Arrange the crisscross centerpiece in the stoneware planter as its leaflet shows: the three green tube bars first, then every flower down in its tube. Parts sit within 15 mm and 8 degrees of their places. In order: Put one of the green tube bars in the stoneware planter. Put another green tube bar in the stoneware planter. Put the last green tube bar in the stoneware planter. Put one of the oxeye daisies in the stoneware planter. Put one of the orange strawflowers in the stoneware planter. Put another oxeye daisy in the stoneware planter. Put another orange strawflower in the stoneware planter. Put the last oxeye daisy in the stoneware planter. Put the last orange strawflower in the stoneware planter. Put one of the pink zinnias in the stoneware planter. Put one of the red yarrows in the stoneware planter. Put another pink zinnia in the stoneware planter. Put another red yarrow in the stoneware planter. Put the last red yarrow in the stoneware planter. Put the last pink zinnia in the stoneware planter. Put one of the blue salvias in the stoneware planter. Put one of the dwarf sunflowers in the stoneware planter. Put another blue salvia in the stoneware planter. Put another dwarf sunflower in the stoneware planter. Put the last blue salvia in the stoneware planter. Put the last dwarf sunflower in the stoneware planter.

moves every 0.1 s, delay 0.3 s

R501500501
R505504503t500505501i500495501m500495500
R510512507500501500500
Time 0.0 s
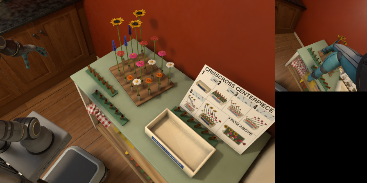C555 R374662413500600500551500586081t513490603i518589604m503590605e364645316

R520524513500503500500i500495501m500495500
R529535519500505499500t500506500i500495500m500495500
R536544524500506499500m500495500
R540549527500506498500t500506501i500497500m500498500
R542551528501506499500t500515501i500491501m500495500
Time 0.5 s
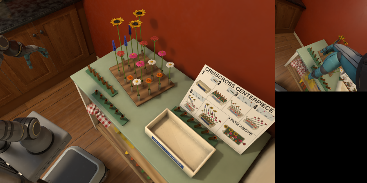C555 R376665414500600500552500586077t513494604i518584605m503585605e364645317

R543552529501506498500t500499500i500500499m500499500
R544552529501506499500t500496499i500502499
R544552529501507499500
R544552529501507499500i500502500
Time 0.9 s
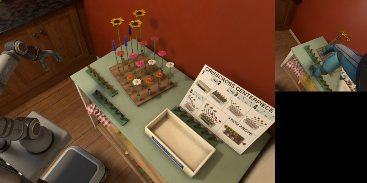C555 R387679422502600499557500582063t513503605i518577606m503580605e363643322

R543552529501507499500
R544552529500506499500
R544552529500506499500
R544552530501506500500
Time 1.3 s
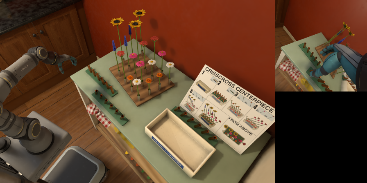C555 R401695431502600500563499578067t513500604i518579605m503580605e364640334

R543552530501506500500
R543551530501506501500
R542550530501506501500
R538545527501505502500
